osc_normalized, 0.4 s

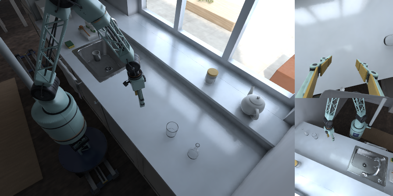R 458 -408 1018, 6 -6 -100, -47 -88 3, 107. Base. Camera -88 -986 2045, 45 42 -79, 68 -74 0

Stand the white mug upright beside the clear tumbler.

[0.077, 0.748, -0.059, 0.018, 0.052, 0.384, -0.22, 0.000, 0.000, 0.000]
